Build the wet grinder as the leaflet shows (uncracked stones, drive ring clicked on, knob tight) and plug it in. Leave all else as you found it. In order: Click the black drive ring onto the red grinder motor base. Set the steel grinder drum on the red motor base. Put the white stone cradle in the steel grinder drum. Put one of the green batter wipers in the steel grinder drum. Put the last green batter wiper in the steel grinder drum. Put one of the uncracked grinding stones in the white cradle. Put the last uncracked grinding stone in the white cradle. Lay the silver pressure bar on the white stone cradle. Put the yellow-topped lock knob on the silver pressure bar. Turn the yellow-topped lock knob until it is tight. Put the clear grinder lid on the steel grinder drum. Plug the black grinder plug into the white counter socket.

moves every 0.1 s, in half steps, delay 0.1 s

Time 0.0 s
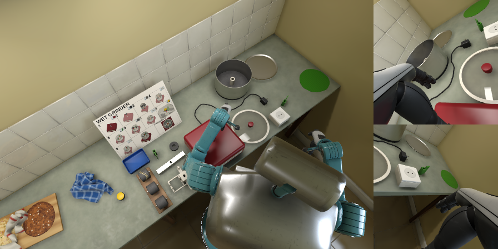C563 R641787364500600500528500596096t515488623i521606624m504606625e651781284 L536778398500600500472500404096t515512623i521394624m504394625e494780337

hold
Lm500502500
Li498500500m500519499
Li496500500m500544485
Li495500500m501555462
Lm502542456
Li498500500m502518468
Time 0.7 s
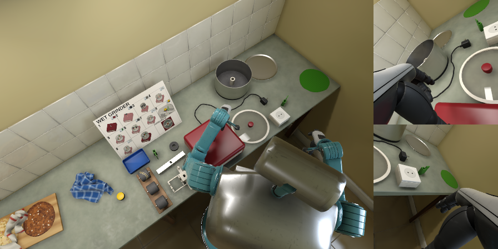C563 R641787364500600500528500596096t515488623i521606624m504606625e651781284 L536778398500600500472500404076t515512623i517395624m505447600e494780337

hold
Lm500501494
Li499501500m500500496
L479500506500500497500t500494501i499506501
L446500513498498493500t500489501i500511501m500500498
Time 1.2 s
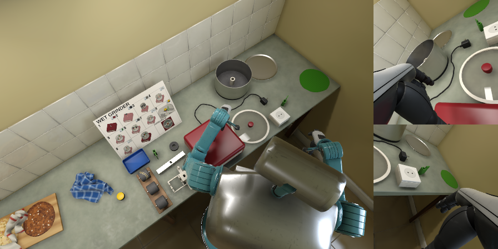C563 R641787364500600500528500596096t515488623i521606624m504606625e651781284 L535778398500600500472500404071t515512623i515396624m506456575e494780337

L417500520496496489500t500492501i500508501
L400500524497496485500t500494500i500506500
L390500527497496485500t500498500i500503500
L388502527497496485500t500491501i500509501m500500499
L390502521495496483500t500497500i500501500m501500500
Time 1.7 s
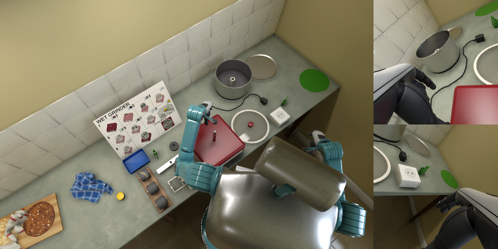C563 R641787364500600500528500596096t515488623i521606624m504606625e651781284 L511778404513599497475500403054t515501624i515408625m506456574e482779333

L389500513495496483500t500499500i500499500m500500501e464488491
L396500488497496485500m500500501e463492475
L406504454497496485500e451494447
L417514435495496483500e458500427
L424528428495496483500e483508426
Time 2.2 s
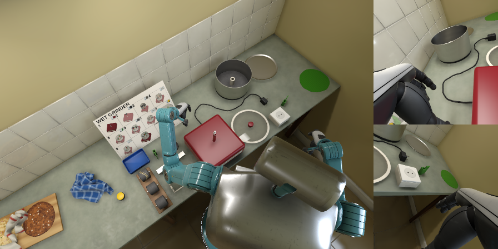C563 R641787364500600500528500596096t515488623i521606624m504606625e651781284 L484778400528596494479501402051t516498625i515408625m506456575e471777326

L432550432495496483500
L436568440495496483500
L438576447496496486500
L438580449496496486500
L447570457497496487500
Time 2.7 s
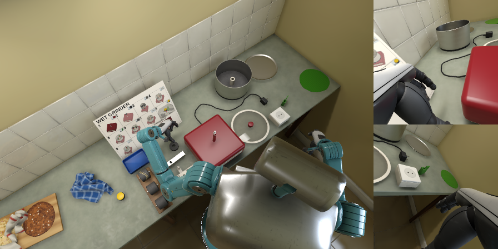C563 R641787364500600500528500596096t515488623i521606624m504606625e651781284 L466794383543590493482500402051t516498625i515408625m506456575e470779307

L458556466498498490500
L474534479497498495500
L490514490
L498502499500500500500
hold
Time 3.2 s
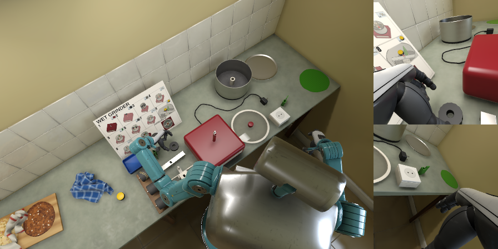C563 R641787364500600500528500596096t515488623i521606624m504606625e651781284 L459804376550587492484500401051t515498625i515408625m506456575e470779302

L500500500
L506516499
L516538500
L521550499
L517550498
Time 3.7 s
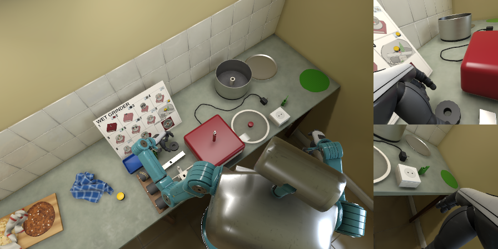C563 R641787364500600500528500596096t515488623i521606624m504606625e651781284 L461809377550586492484500401051t515498625i515408625m506456575e471780301

L508546499
L504540501e515508504
L502528501
L500512500
hold
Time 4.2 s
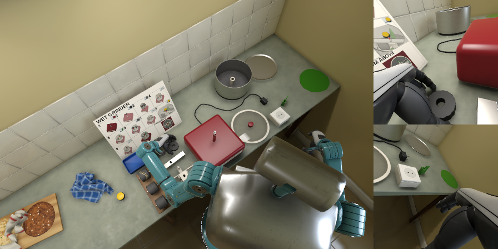C563 R641787364500600500528500596096t515488623i521606624m504606625e651781284 L463819376550586492484500401051t516499625i515408625m506456575e475782301

hold
Lt500496500i500505500
hold
Lt500496500i500505500
Lt499495500i500505500
Li500505500
Lt499496500i500505500
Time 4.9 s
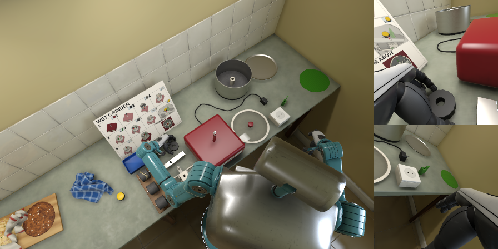C563 R641787364500600500528500596096t515488623i521606624m504606625e651781285 L463819376550587492484500401044t516495624i515414625m506456575e475782301

Lt500496500i500505500
Lt500496500i500505500
Lt500496500i500505500
Lt499496500i500505500
Lt499496500i500505500
Lt499496500i500505500
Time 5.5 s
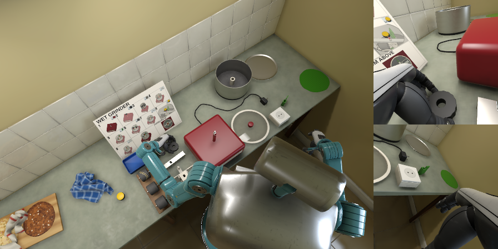C563 R641787364500600500528500596096t515488623i521606624m504606625e651781285 L463819376550587492484500401035t516490624i515423626m506456575e475782301

Lt499500500i500501500
Lt500493500i501507499m500500498
Lt500486498i501513497m500500497
Lt501482497i502517496m500500497
Lm500500497
Lt501481498i502517497m500500497
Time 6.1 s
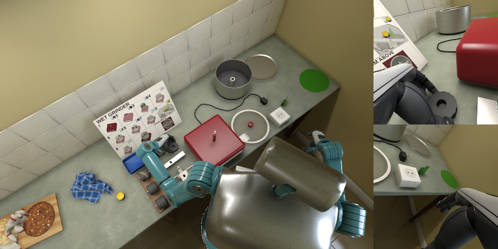C563 R641787364500600500528500596096t515488623i521606624m504606625e651781285 L463819376549587492484500401031t516488624i515427625m506456572e475782301

L500488500m500500497
L500468500m500500497
L500452500m500500497
L500446500
L500450500m500500497
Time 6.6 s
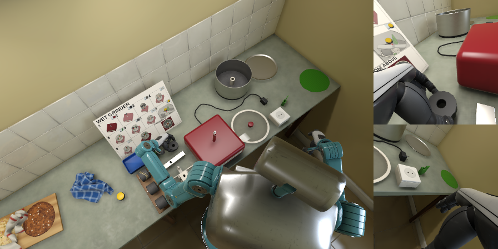C563 R641787364500600500528500596096t515488623i521606624m504606625e651781285 L463813376549587492484500401030t516487624i516426626m506456567e474782300

L500456500
L500470500
L500486500m500499498
hold
hold
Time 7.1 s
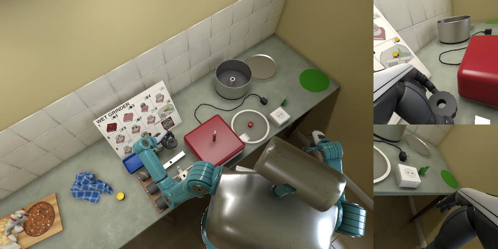C563 R641787364500600500528500596096t515488623i521606624m504606625e651781285 L463804376549587492484500401031t516487624i516426626m506456564e472781301

R506496499503498500500 L502496501
R527478499515494497500 L511472506
R552458496529488496500 L525444510
R570444493541482494500 L535420513
R582436492546480494500 L542406518e466482511
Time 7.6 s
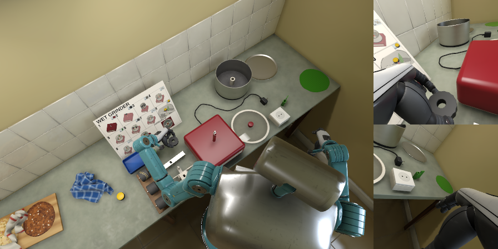C563 R647782364502599511523489597096t515488623i521606624m504606625e655780279 L465798377549587492484500401031t516487624i516426626m506455563e471780302

R585432494549480494500 L543400520500502500500e444466509
R583434496549480494500 L545400518e444464519
R572446494541484494500 L545398518e443458526
R555460496529488496500 L546398519e447456540
R530478498518494497500 L545400518
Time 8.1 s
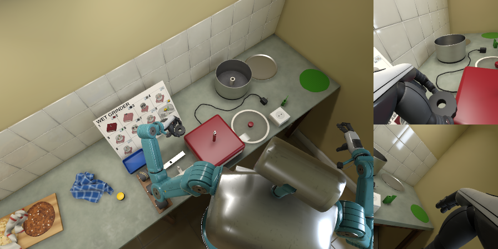C563 R668765364501586551504449586096t515488623i521606624m504606625e664774258 L477771382549587492483500401031t516487624i516426626m506455563e459772306

R510494500 L545400518
L543398520501502498500e472454578
L543398520e473444581
L543398520
L545400518
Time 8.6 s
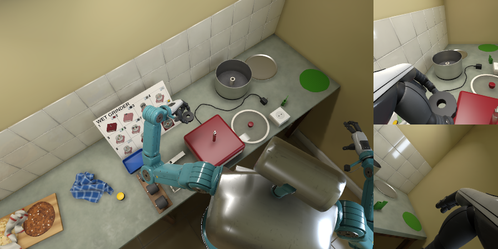C563 R672762364501582557501443582096t515488623i521606624m504606625e665772255 L489744387549587491482500402031t516487624i516426626m506455563e449759325

L552404522
L559416525501502498500
L554444523
L543472520
L540486517
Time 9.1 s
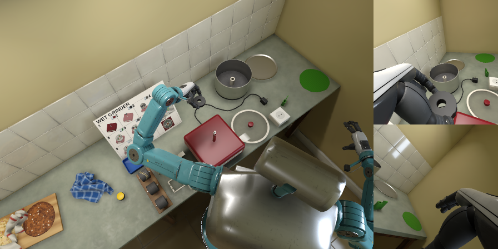C563 R672762364501582557501443582096t515488623i521606624m504606625e665772255 L503721393548587491482500402031t516487624i516426626m506455563e439731337

L540488517e493444505
L542490518e505466519
L558500527e536512560
L581508537
L595514541
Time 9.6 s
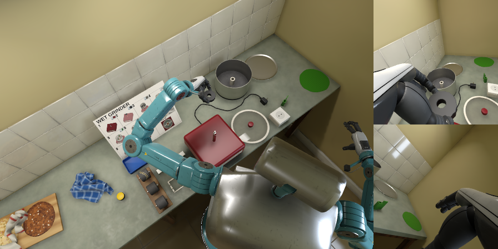C563 R671762364501582558501442582096t515488623i521606624m504606625e665772255 L515719398549587491482500402031t516487624i516426626m506455563e441722343

L601516541
L587514535
L568512527501502498500
L540508517
hold
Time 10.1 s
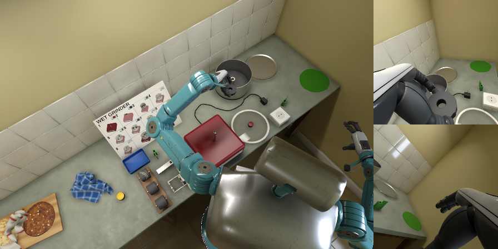C563 R672762364501582557501443582096t515488623i521606624m504606625e665772255 L538722408549587491481500402031t516487624i516426626m506455563e460729363

hold
R500500500 L498500499
hold
B501498503
B502494509
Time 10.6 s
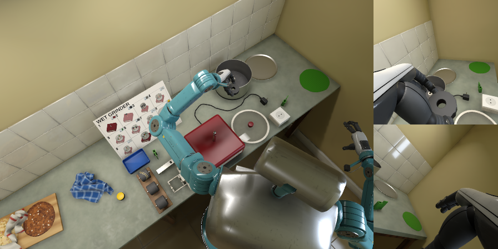C563 R672762364501582557501443582096t515488623i521606624m504606625e665772255 L540723409549587491480501402031t516487624i516426626m506455563e462729364

B504489517
B506483526
B508478534
B510473541
B512469548
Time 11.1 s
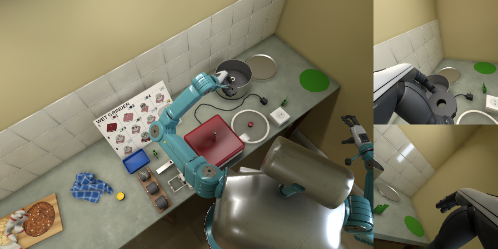C563 R672762373497582557495443582096t515488623i521606624m504606625e674772264 L537723407550587495488501401031t516487624i516426626m506455563e463729357

L502500501499500502500 B513465554
B515461560
B517458565
B518456570
B519453574
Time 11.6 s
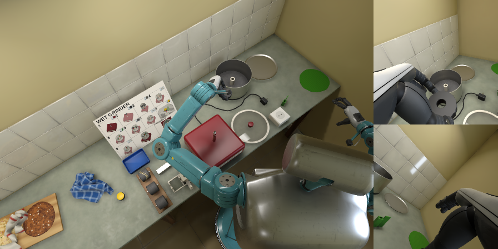C563 R669762399484582555477443579096t515488623i521606624m504606625e695772292 L530723402549587505510500401031t516487624i516426626m506455563e469729337

B520451577
B521450578
B521450579
B521449580
B521449580
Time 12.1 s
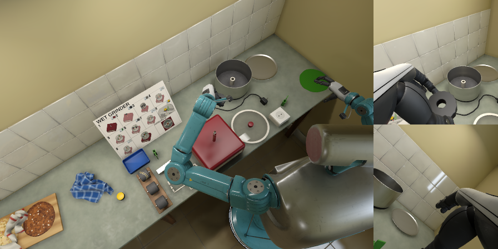C563 R657762431469582548455443568096t515488623i521606624m504606625e712772337 L523723394545587520539500408031t516487624i516426626m506455563e483729313

B521450579
B520452576
B519454573
B518456569
B516459564
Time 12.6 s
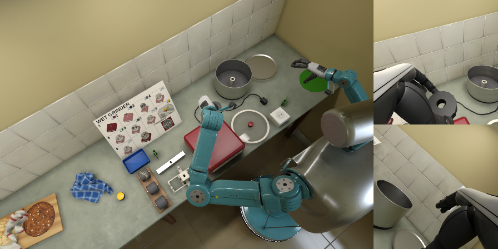C563 R634762459456582537437443552096t515488623i521606624m504606625e716772386 L518723383538587532565500424031t516487624i516426626m506455563e505729294

B515462559
B513466553
B511470547
B509475540
B508479532
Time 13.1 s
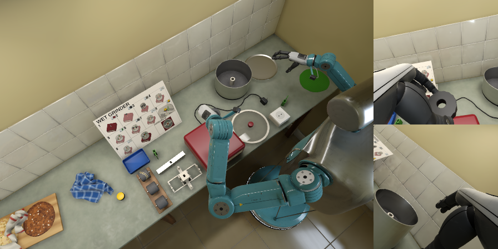C563 R614762474449582526427443537096t515488623i521606624m504606625e709772421 L517723375529587540580500440031t516487624i516426626m506455563e523729285

B506484524
B504490516
B502495508
hold
hold
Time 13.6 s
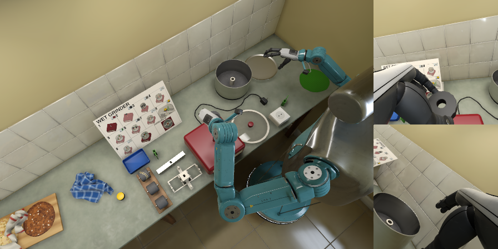C563 R605762479447582521424443530096t515488623i521606624m504606625e704772434 L517723371526587542585500447031t516487624i516426626m506455563e530729283

hold
hold
R500502500 L500502500
R500510500e508502506 L500510500e497512503
R500526500e516508513 L499526502e495530506
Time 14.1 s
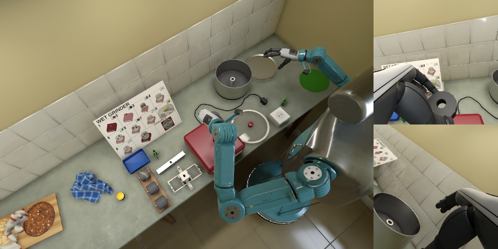C563 R605762478447582522424442530096t515488623i521606624m504606625e704772433 L517723371526587542585500447031t516487624i516426626m506455563e530729283

R499540502e517518514 L497542503e494546508
R499550502e515526510 L499552502e495552503
R500556500e515530507 L500556500498500499500e494554501
R500552500500500500500e511532506 L500550500e493550502
R499546502e508532506 L499544502e493548502
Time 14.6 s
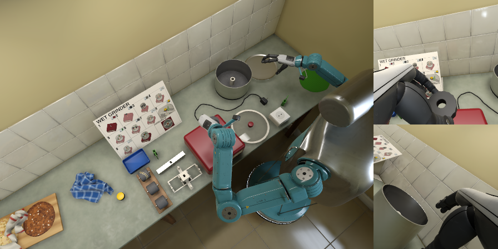C563 R605775479447582521424443530096t515488623i521606624m504606625e709778436 L516736372526587541585499447031t516487624i516426626m506455563e529741283

R500540500e506530508 L500540500e493544502
R501540498e506530508 L501540498e492544501
R500542500e506532505 L500542500e492546501
R500540500e506530505 L500540500e492544501
R500532500e506526508 L501530498e490540502
